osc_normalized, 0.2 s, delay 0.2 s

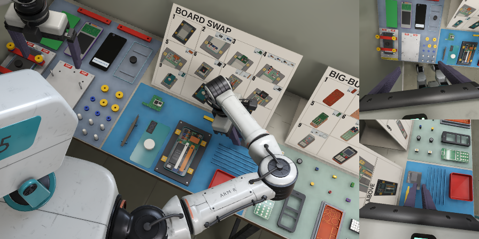R 441 -446 886, -10 -41 -91, -97 24 0, 17. L 428 105 1168, 0 0 -100, 0 -100 0, 128. Base. Camera -85 -278 2031, 43 2 -90, 20 -98 7

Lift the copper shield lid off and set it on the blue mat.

[-0.057, 0.272, 0.023, 0.000, 0.000, 0.000, 0.61, 0.000, 0.000, 0.000, 0.000, 0.000, 0.000, -1.00, 0.000, 0.000, 0.000]
